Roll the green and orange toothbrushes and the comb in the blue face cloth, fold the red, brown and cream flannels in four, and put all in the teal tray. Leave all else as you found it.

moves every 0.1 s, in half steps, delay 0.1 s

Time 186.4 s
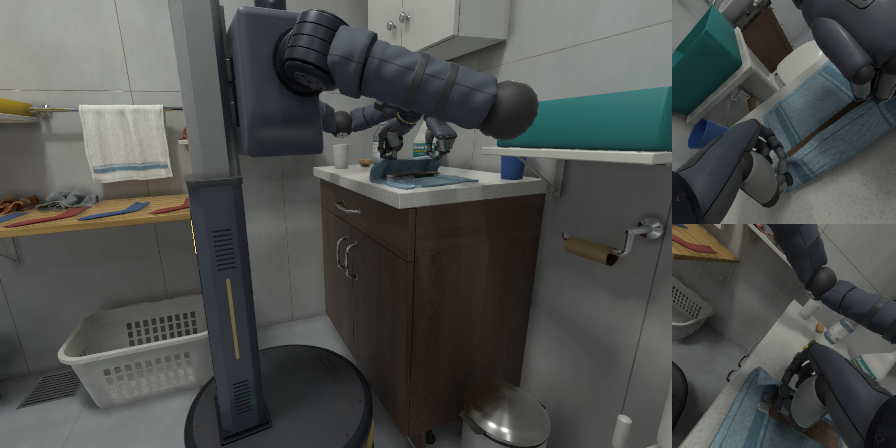C515 R539524494493598517463482591000t517540606i519553606m506545563r490543556l478541551e570496389 L578526512493598517463481591000t517460606i519447607m506455563r490457556l478458551e507493559

R510522475514500505500 L510522473515500506500
R511526478514500508500 L509524477514500505500
R508524481513500507500 L507524480514500505500
R506522485511500505500 L507522483512500504500
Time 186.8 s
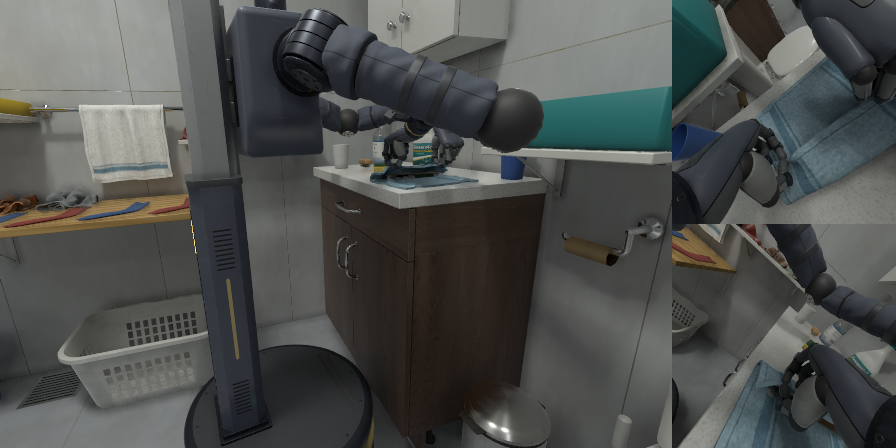C515 R541529490489596527464471588000t517540605i519553606m506545563r490543556l478541551e565500378 L580531507488595528464469588000t517460606i519447607m506455563r490457556l478458551e512492553

R503516490508500503500 L505516489508500503500
R502510494506500502500 L502510494504500501500
hold
R500502500
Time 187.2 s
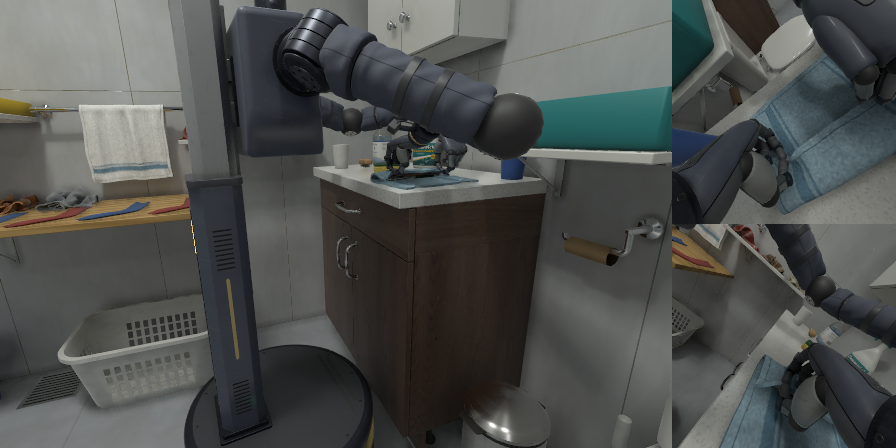C515 R541532488487594532464466587000t517540605i519553606m506545563r490543556l478541551e563502375 L581533505487594532464465587000t517460606i519447607m506455563r490457556l478458551e514492550

hold
R500500500
hold
R501502498 L501500496
